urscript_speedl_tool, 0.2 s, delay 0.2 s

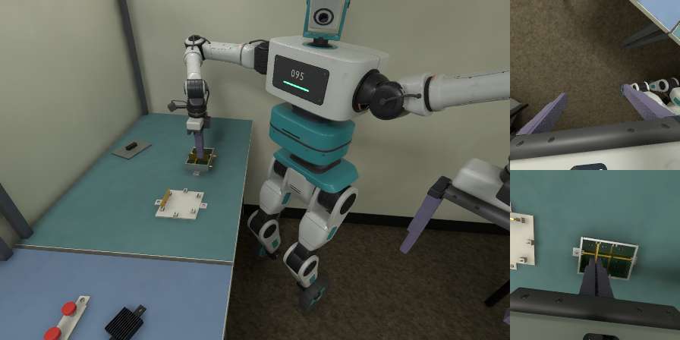R -183 549 845, 0 100 0, 5 0 100, 2. L 314 328 213, 0 100 0, -64 0 77, 128. Base. Camera 608, 3 59 81, 100 -6 0

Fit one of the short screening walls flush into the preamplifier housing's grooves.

speedl(in_tool([0.000, 0.000, 0.042, 0.00, 0.00, 0.00]), a=5) # right
rq_move(255) # right
speedl(in_tool([0.000, 0.000, 0.000, 0.00, 0.00, 0.00]), a=5) # left
rq_move(0) # left
set_base([0.000, 0.000, 0.00])
